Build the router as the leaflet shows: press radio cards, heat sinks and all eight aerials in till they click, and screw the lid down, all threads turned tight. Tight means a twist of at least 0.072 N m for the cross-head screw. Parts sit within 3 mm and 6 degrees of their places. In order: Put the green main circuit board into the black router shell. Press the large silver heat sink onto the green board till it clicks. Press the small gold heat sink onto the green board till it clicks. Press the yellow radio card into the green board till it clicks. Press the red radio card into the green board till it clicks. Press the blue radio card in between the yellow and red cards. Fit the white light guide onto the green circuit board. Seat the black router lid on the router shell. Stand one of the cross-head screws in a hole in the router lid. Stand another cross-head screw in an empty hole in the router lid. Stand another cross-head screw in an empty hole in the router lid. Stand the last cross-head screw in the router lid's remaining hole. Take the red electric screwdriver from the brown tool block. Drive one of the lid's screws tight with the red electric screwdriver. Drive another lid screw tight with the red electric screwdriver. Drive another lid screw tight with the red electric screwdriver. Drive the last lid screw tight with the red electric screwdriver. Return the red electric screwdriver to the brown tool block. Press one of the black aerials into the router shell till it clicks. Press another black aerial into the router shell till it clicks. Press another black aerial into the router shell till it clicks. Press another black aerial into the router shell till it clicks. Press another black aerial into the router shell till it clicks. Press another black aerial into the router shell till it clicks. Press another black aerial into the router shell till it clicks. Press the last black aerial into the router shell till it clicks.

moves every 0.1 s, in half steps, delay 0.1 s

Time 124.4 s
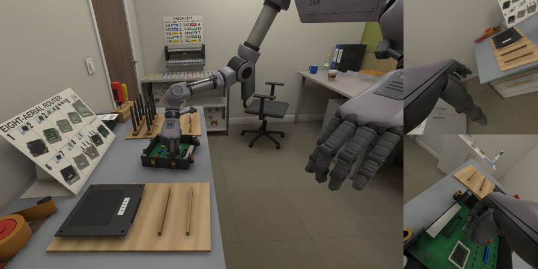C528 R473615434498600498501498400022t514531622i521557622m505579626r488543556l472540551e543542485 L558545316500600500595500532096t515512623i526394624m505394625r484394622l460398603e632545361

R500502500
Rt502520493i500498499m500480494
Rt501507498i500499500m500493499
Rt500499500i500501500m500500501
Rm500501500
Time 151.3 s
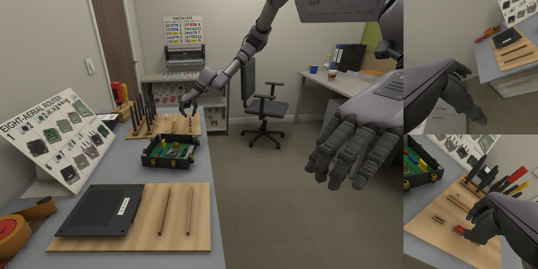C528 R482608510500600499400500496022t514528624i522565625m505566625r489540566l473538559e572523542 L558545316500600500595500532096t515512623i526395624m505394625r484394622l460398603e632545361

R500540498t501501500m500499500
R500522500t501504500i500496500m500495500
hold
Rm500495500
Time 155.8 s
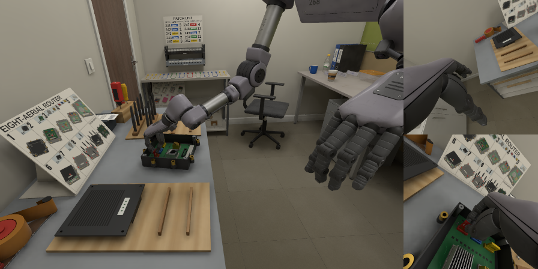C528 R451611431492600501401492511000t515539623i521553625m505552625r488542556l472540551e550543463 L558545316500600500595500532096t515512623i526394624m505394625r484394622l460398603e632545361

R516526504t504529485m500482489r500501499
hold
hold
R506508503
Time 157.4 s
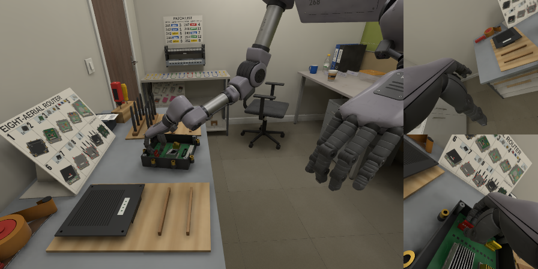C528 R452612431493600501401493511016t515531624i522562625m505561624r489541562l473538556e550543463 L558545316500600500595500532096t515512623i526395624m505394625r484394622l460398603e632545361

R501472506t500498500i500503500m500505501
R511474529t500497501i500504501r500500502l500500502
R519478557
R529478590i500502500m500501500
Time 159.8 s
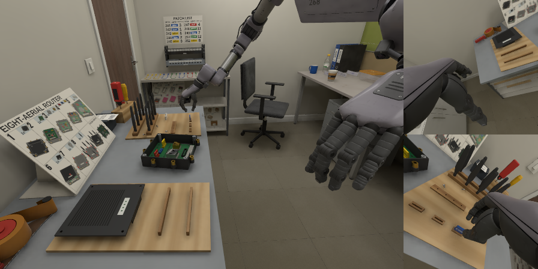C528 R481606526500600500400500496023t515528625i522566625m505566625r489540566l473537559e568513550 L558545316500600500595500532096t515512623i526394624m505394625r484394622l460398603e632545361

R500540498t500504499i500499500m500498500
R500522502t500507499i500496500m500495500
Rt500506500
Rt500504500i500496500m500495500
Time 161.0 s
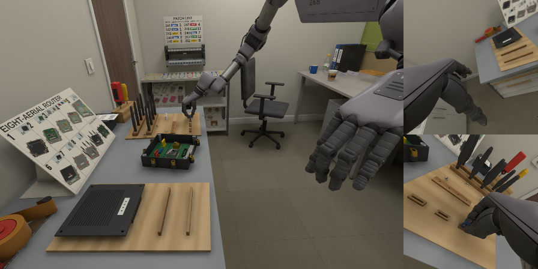C528 R481613526500600500400500497003t515537625i521554626m505555626r489540566l473537559e570519545 L558545316500600500595500532096t515512623i526395624m505394625r484394622l460398603e632545361

Rt504530487i499488494m500486493r500500497l500500497
Rt505537481i499483492m500482490
R500498500t505535481r500500497
R498486498r500500497l500500498
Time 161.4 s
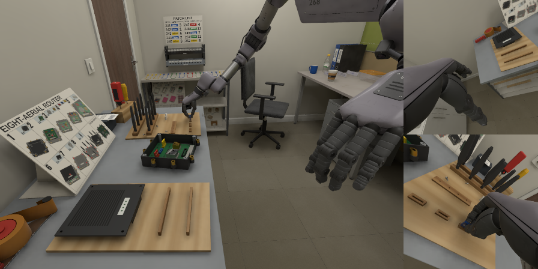C528 R482613526500600500400500497000t514540624i521554625m505554625r489540563l473537557e570519546 L558545316500600500595500532096t515512623i526394624m505394625r484394622l460398603e632545361

R497474492t506534482m500482489l500500498
R489470474500502500500t506533482i499483492r500500497l500500498
R478474449500502502500i499482491r500501497l500500498
R468474419500504502500
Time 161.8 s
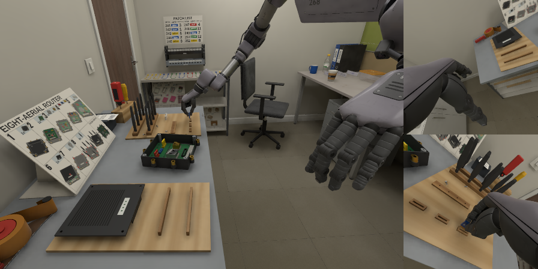C528 R480608522500600500400500498000t515541624i521554625m505554625r489540560l473537555e569517547 L558545316500600500595500532096t515512623i526394624m505394625r484394622l460398603e632545361

R460476396500504502500r500501498l500501498
R459482386500504502500
R464486383500506502500
R468486381500508504500r500501499l500501499
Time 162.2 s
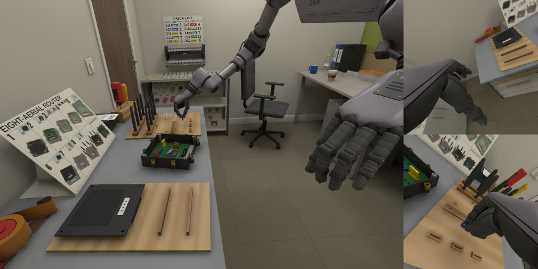C528 R471603499498600500400498501000t515541624i521554625m505554625r488541557l473538552e567533529 L558545316500600500595500532096t515512623i526395624m505394625r484394622l460398603e632545361

R470484382501510506500
R470480382502508504500
R468476383500506504500
R462478383500506504500r500501499l500501499
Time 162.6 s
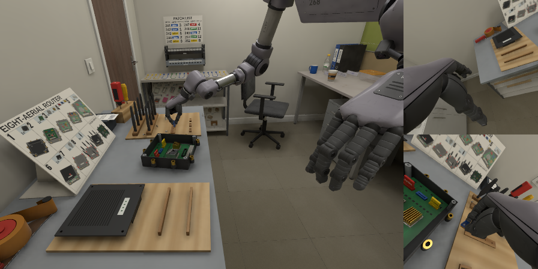C528 R464599473495600501400495507000t515541624i521554625m505554625r488542556l472539552e565546501 L558545316500600500595500532096t515512623i526394624m505394625r484394622l460398603e632545361

R461488386
R463508393
R469528410500502502500
R479538441
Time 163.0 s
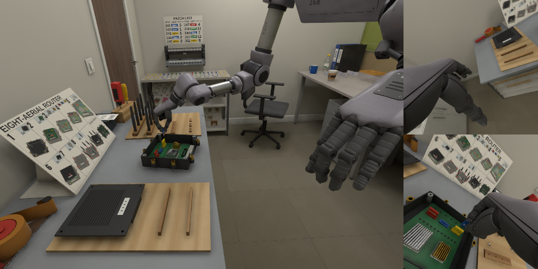C528 R456599449494600501401494510000t515541624i521555625m505554625r488543556l472540551e557547477 L558545315500600500595500532096t515512623i526394624m505394625r484394622l460398603e632545361

R490536469
R495522489
R500510500500500500500
R500502502
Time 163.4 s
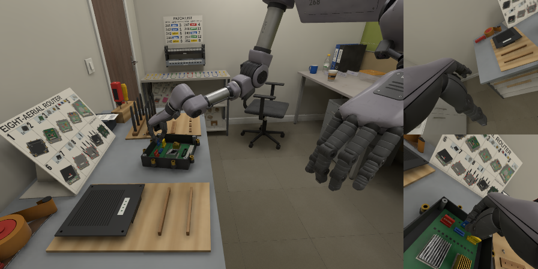C528 R454605442493600501401493510000t515541624i521555625m505554625r488543556l472540551e555546472 L558545316500600500595500532096t515512623i526395624m505394625r484394622l460398603e632545361

hold
R500502500
R500518500500496500500
R500532500500492498500
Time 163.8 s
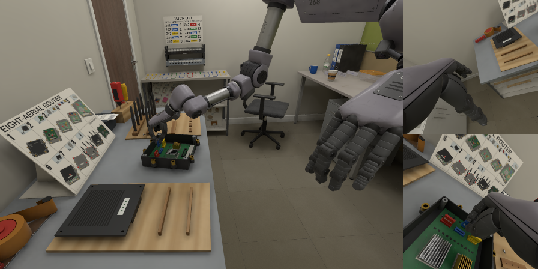C528 R454607442493600501401493509000t515541624i521555625m505554625r488543556l472540551e555546472 L558545316500600500595500532096t515512623i526394624m505394625r484394622l460398603e632545361

R502532502
R502524502500498500500
R506520503
R512522503t505532483m500481489
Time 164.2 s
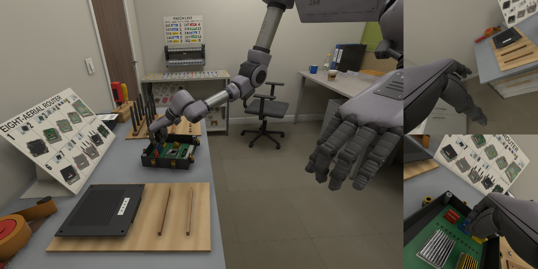C528 R454611442494600501400494506000t515541624i521555625m505554625r488543556l472540551e554546472 L558545316500600500595500532096t515512623i526394624m505394625r484394622l460398603e632545361

R512520503
hold
hold
R504506502
R500500500t503524489i499485494m500486492
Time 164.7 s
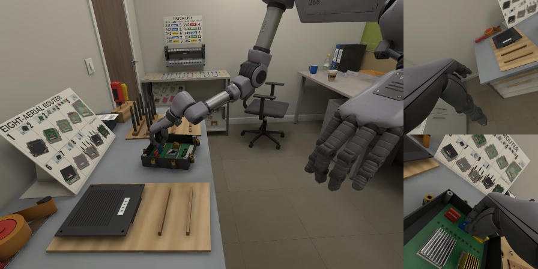C528 R454612442493600501400493506000t515541624i521555625m505554625r488543556l472540551e554546472 L558545316500600500595500532096t515512623i526394624m505394625r484394622l460398603e632545361

R500498500t501509497i500495498m500495497
Rt500499500i500501500m500500499
Rm500501500
Ri500501500
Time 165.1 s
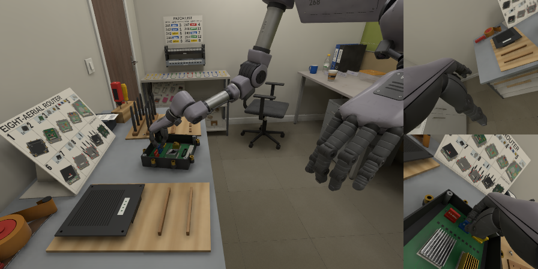C528 R454612442494600501400494506002t515539624i521557625m505555625r488543556l472540551e554546472 L558545316500600500595500532096t515512623i526394624m505394625r484394622l460398603e632545361

Rt500500499m500501500
Rt500498500i500503500m500503500
Rt500494500i501506500m500507500r500499503l500499502
Rt500493501m500505500r500498506l501498505
Rt500495501i500502500r500498507l501497506
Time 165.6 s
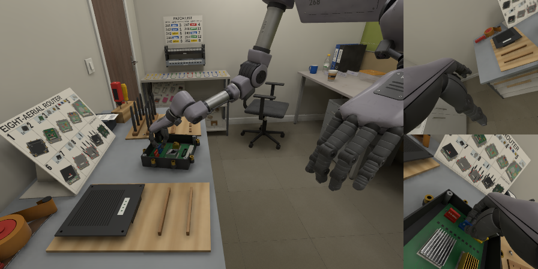C528 R454612442494600501400494506011t515535624i522561625m505560626r488542557l472539552e554546472 L558545316500600500595500532096t515512623i526395624m505394625r484394622l460398603e632545361

R500498500t500498500r500498506l500499505
R500486502r500499505l500500504
R497472506t500499500i500501500m500501500
R495466524t500496500i500504500m500504500
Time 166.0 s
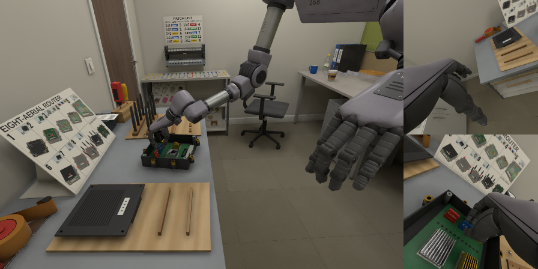C528 R454610443494600501400494506015t515532624i522562625m505562626r489540565l473538558e554546473 L558545316500600500595500532096t515512623i526394624m505394625r484394622l460398603e632545361

R492466545500498498500t500498500i500502500m500502500
R495468576500496498500t500496500i500504500m500504500
R500468599498496498500t500496500i500503500m500504500
R511474612498496498500m500503500
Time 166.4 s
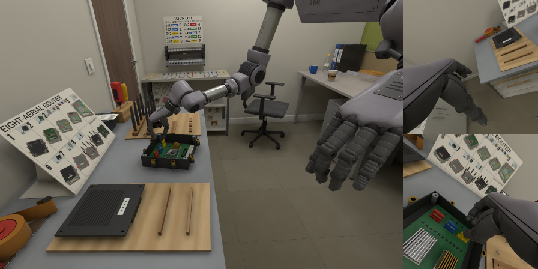C528 R453602455495600501400495505022t515528624i522566625m505565625r489540566l473538559e555546488 L558545316500600500595500532096t515512623i526394624m505394625r484394622l460398603e632545361

R518480617500496498500t500498500
R526488620500496496500
R528494616500496496500
R528502614500496498500
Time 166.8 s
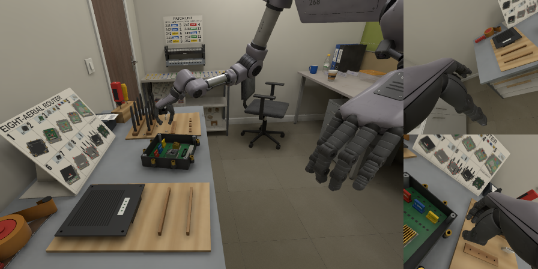C528 R458598481497600500400497502027t515526624i522568625m505568626r489540566l473538559e559539516 L558545316500600500595500532096t515512623i526394624m505394625r484394622l460398603e632545361

R526508616498496498500
R516512619498496498500
R500514617500496498500
R475514610500496498500
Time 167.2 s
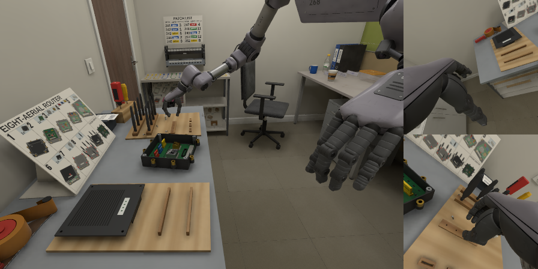C528 R462600507498600500400498498027t515526624i522568625m505568626r489540566l473538559e559524538 L558545316500600500595500532096t515512623i526394624m505394625r484394622l460398603e632545361

R453512607500496498500
R435506591500496498500
R433504572
R452504551
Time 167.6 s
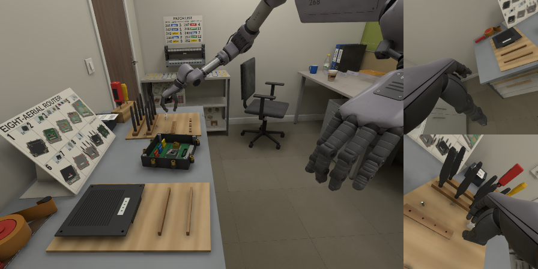C528 R451603529500600499400500495027t515526624i522568625m505568626r489540566l473538559e547520538 L558545316500600500595500532096t515512623i526394624m505394625r484394622l460398603e632545361

R472504535
R488504519
hold
hold
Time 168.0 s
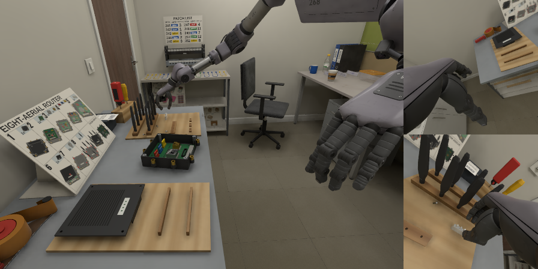C528 R445603536500600500400500495027t515526624i522568625m505568626r489540566l473538559e543520535 L558545316500600500595500532096t515512623i526394624m505394625r484394622l460398603e632545361

hold
hold
hold
R502514498
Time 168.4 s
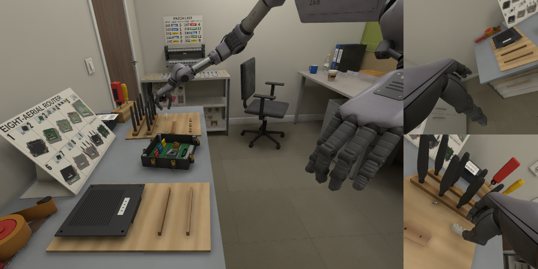C528 R445603535500600500400500495027t515526624i522568625m505568626r489540566l473538559e543520535 L558545316500600500595500532096t515512623i526394624m505394625r484394622l460398603e632545361

R502530498
R500538500
R500540500
R500534500
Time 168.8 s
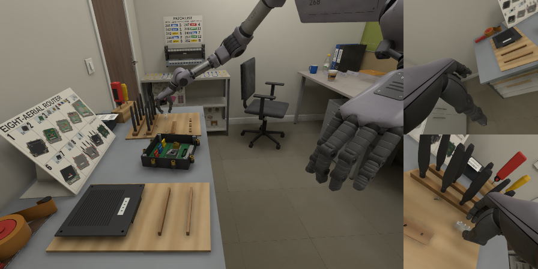C528 R445611535500600500400500495027t515526624i522568625m505568626r489540566l473538559e541524529 L558545316500600500595500532096t515512623i526395624m505394625r484394622l460398603e632545361

R500528500t500502500i500498500m500498500
Rt500505500i499495500m500495500
R500502500t500505500m500495500
Rt500505500i499494500m500494500
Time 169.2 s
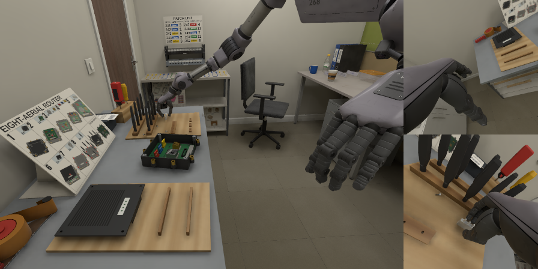C528 R445614535500600500400500495019t515529624i522564626m505564626r489540566l473538559e540526526 L558545316500600500595500532096t515512623i526395624m505394625r484394622l460398603e632545361

Rt500504500i499494500m500494500
Rt500504500i499494500m500494500
Rt500504500i499494500m500494500
Rt500504500i499494500m500494500
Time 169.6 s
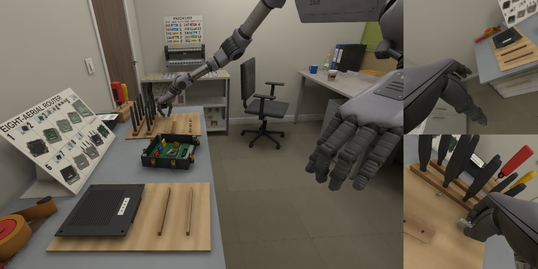C528 R446614535500600500400500495008t515534624i521557626m505557626r489540566l473538559e540526526 L558545316500600500595500532096t515512623i526395624m505394625r484394622l460398603e632545361

Rt500504500i499494500m500494500
Rt501507498i500496498m500496498
Rt502521491i499490495m500491494r500500498l500500498
Rt504534483i499485491m500486490r500500497
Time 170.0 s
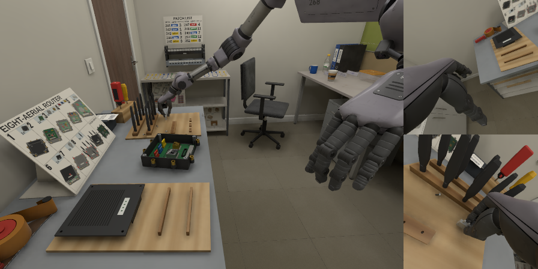C528 R446614535500600500400500495004t515536624i521554626m505554626r489540565l473538559e540526526 L558545316500600500595500532096t515512623i526394624m505394625r484394622l460398603e632545361

Rt505534482i499482491m500485490l500500497
R498488498t505533483i498480491m500483490r500500497
R501476492t505532484r500500497l500500498
R503478474l500500498
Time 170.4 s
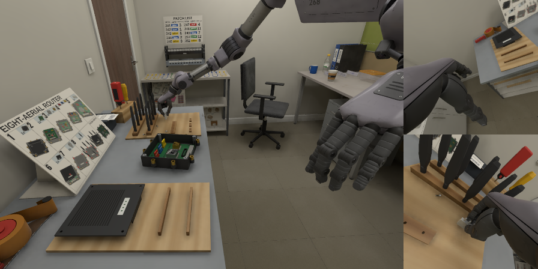C528 R446612534500600500400500495002t515538623i521555626m505554625r489540561l473538556e541525528 L558545316500600500595500532096t515512623i526395624m505394625r484394622l460398603e632545361

R508484449500502500500r500500497l500500498
R518486416
R525484394500502500500r500501497l500501498
R532480385500502502500
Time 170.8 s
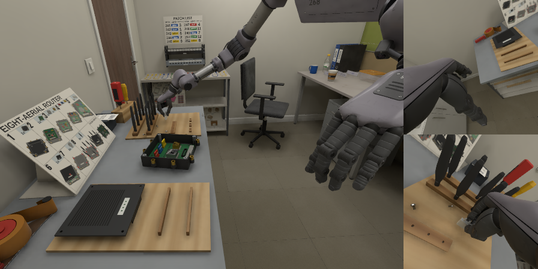C528 R449608518500600501400500497002t515538623i521555626m505554625r489540558l473538554e548529528 L558545316500600500595500532096t515512623i526395624m505394625r484394622l460398603e632545361

R536476386
R542472386498502500500r500501499l500501498
R546472387498504500500
R548474391500504502500
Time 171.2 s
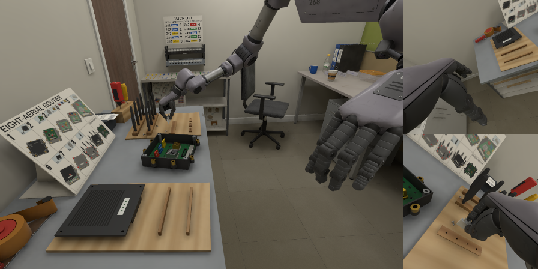C528 R458602493499600500400499499002t515538623i521555626m505554625r488542557l472539551e558536522 L558545316500600500595500532096t515512623i526394624m505394625r484394622l460398603e632545361

R554476390500504502500r500501499l500501500
R556482390500506502500
R553490392500508502500
R550504389500508502500
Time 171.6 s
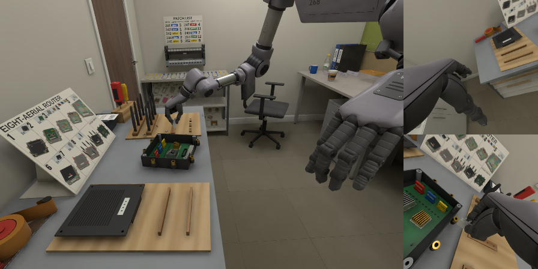C528 R470598468496600500400496504002t515538623i521555626m505554625r488543556l472540551e570546503 L558545316500600500595500532096t515512623i526394624m505394625r484394622l460398603e632545361

R546520389500510502500
R535530395500510504500
R528534401500508504500
R519526424500506502500
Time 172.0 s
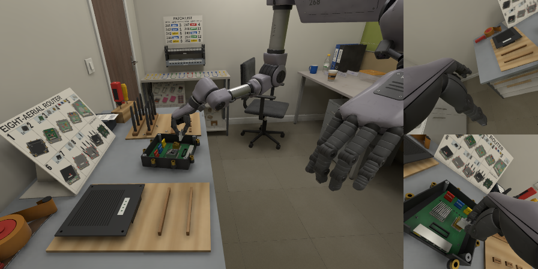C528 R478603445494600501401494511002t515538623i521555626m505554625r488543556l472540551e579549478 L558545316500600500595500532096t515512623i526395624m505394625r484394622l460398603e632545361

R512516449
R507508477
R503502494
hold
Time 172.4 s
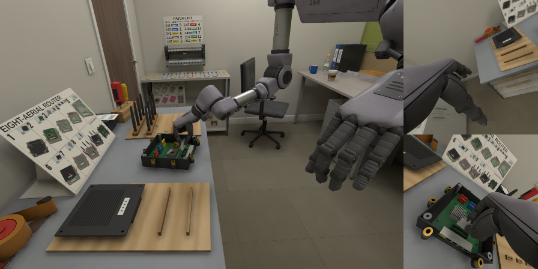C528 R480605438493600501401493513002t515538623i521555626m505554625r488543556l472540551e580549471 L558545316500600500595500532096t515512623i526394624m505394625r484394622l460398603e632545361

hold
R498516502
R498532504498498498500
R500532504
R500526500i498479490
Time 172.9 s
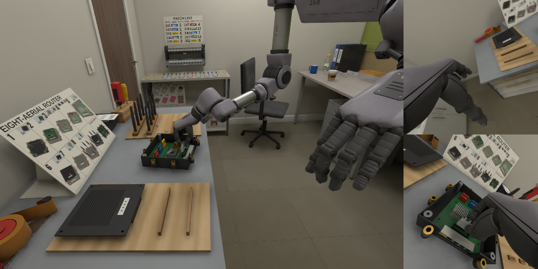C528 R480610439495600500401495512002t515538623i521555626m505554625r488543556l472540551e578549472 L558545316500600500595500532096t515512623i526395624m505394625r484394622l460398603e632545361

R500520500
R502516500
R502510502
hold
